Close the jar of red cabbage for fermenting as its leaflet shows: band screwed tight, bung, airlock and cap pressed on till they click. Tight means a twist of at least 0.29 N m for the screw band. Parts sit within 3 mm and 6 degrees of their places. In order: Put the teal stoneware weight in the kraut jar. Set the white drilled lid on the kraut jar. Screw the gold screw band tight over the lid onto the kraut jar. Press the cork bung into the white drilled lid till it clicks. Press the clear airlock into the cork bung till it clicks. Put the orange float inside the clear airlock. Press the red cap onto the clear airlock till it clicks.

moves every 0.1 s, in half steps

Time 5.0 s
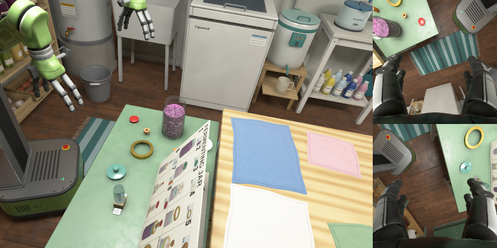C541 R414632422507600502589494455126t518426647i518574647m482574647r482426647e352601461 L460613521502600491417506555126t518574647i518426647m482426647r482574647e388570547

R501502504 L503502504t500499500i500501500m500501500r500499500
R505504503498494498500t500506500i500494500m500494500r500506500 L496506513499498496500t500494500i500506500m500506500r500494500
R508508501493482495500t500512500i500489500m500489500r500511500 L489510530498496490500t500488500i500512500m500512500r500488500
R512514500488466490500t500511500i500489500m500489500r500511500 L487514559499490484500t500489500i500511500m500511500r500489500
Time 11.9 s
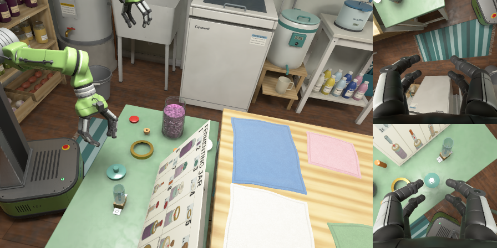C541 R450658407532590469429500429044t518470646i518530646m482530646r482470646e361610459 L460616550524597494411524539060t518538647i518463646m482463646r482537646e376587560

hold
hold
R514522498
R527544492
R538564486
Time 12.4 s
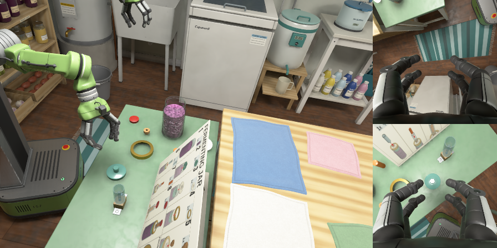C541 R453662406531590469429500429044t518470646i518530646m482530646r482470646e364611458 L459616550524597494411525539060t518538647i518463646m482463646r482537646e376587560

R546574482
R540566485
R529548489
R515524495
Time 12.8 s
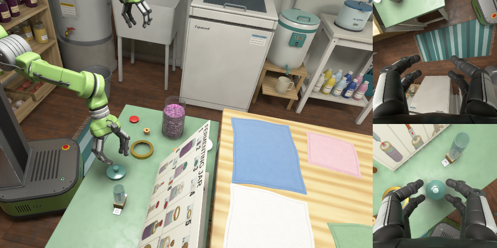C541 R461675402531590469429500429044t518470646i518530646m482530646r482470646e371613454 L460616549524597494411524539060t518538647i518463646m482463646r482537646e376587560

R504508501
hold
hold
hold
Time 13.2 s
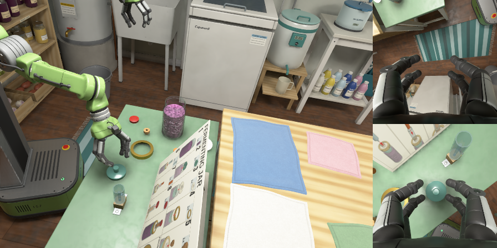C541 R461676402531590469429500429044t518470646i518530646m482530646r482470646e372613454 L459616550524597494411525539060t518538647i518463646m482463646r482537646e375587560

hold
hold
hold
hold
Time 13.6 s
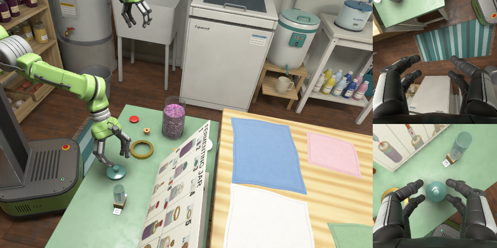C541 R461676402532590469429500429044t518470646i518530646m482530646r482470646e372613454 L460616550524597494411524539060t518538647i518463646m482463646r482537646e376587560

hold
hold
hold
R506518497t500503500i500498500m500498500r500502500
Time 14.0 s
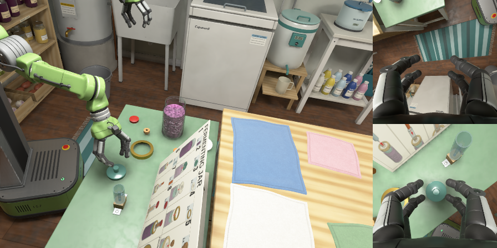C541 R461676402532590469429500429044t518470646i518530646m482530646r482470646e372613454 L459616550524597494411524539060t518538647i518463646m482463646r482537646e376587560

R509532490t500505500i500495500m500495500r500505500
R507546493t500505500
R504550497t500504500i500495500m500495500r500505500
R502544502t500504499i500495499m500495499r500505499
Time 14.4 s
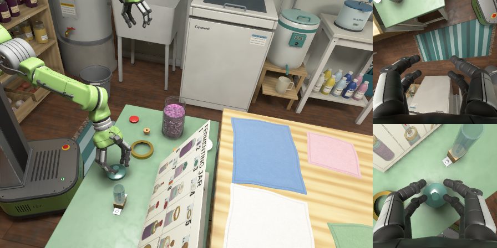C541 R462684400531590469429500429033t518476646i518525646m482525646r482475646e374615453 L460616550524597494411524539060t518538647i518463646m482463646r482537646e376587560

R502530502498500500500t500512496i500483495m500483495r500517495
R501516504t500502499i500496499m500496499r500504499
Rt500496502i500504502m500504502r500496502
Rm500507503r500493503
